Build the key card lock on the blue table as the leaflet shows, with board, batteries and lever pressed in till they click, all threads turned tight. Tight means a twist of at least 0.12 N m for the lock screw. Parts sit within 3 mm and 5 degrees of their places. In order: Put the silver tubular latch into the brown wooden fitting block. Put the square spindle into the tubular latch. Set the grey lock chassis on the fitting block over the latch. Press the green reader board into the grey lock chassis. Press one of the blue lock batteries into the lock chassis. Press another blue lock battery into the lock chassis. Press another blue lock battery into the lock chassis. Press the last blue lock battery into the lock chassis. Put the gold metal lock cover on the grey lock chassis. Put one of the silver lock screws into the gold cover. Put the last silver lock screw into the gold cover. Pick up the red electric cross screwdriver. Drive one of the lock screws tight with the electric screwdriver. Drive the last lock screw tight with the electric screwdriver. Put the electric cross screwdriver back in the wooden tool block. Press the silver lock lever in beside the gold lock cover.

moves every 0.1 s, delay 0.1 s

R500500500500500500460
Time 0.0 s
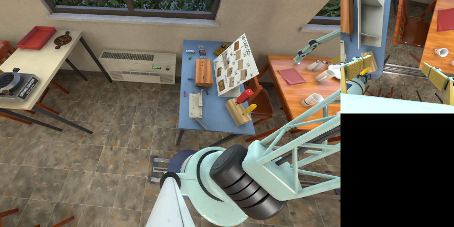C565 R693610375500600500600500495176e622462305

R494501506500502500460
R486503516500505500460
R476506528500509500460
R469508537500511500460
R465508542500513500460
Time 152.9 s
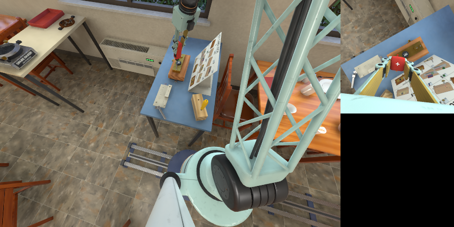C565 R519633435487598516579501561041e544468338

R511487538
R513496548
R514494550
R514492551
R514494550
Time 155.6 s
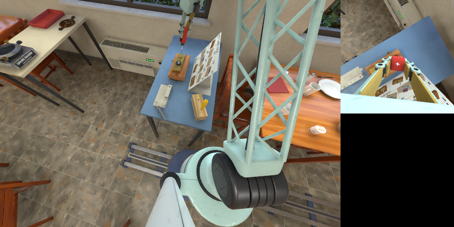C565 R531632479487598517580500560041e550490364

hold
hold
R500510500
hold
hold
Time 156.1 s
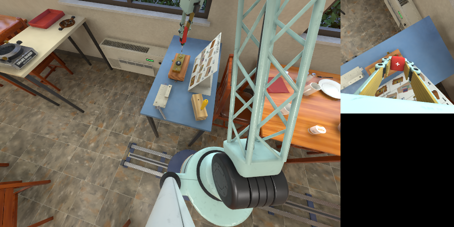C565 R531632479487598517580500560041e550490364

hold
hold
hold
hold
hold
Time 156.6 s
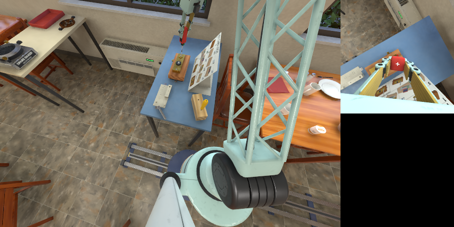C565 R531633479487598517580500560041e550490364

hold
hold
hold
hold
hold
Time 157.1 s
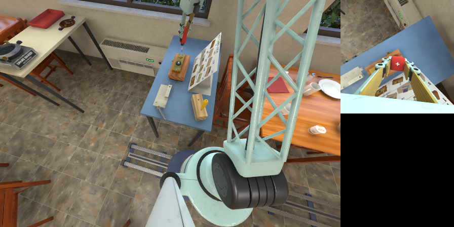C565 R531633479487598517580500560041e550490364

hold
hold
hold
hold
hold
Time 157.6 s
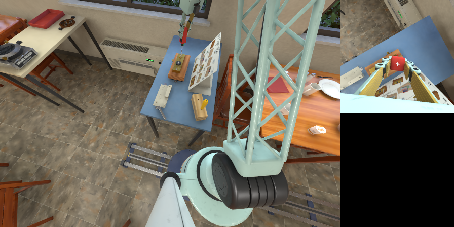C565 R531633479487598517580500560041e550490364

hold
hold
hold
hold
hold
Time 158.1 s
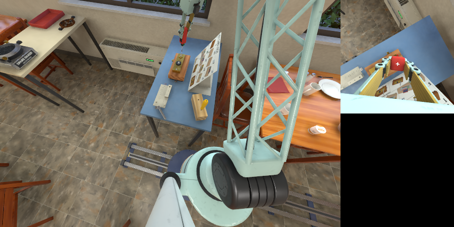C565 R531633479487598517580500560041e550490364

hold
hold
hold
hold
hold
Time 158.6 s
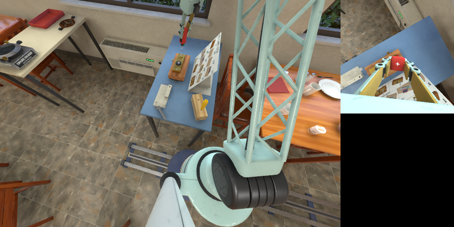C565 R531633479487598517579500561041e550490364

hold
hold
R500497500
R500488499
R502483492500500500500
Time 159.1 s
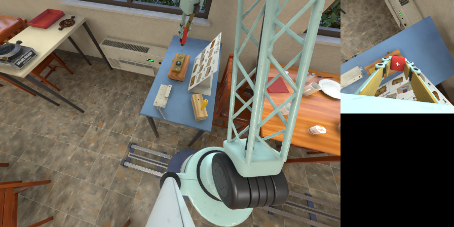C565 R531633479487598517579500561041e550490363

R504479482500497500500
R509479466499493500500
R511494456498489500500
R512502449498487500500
R513497445498486500500
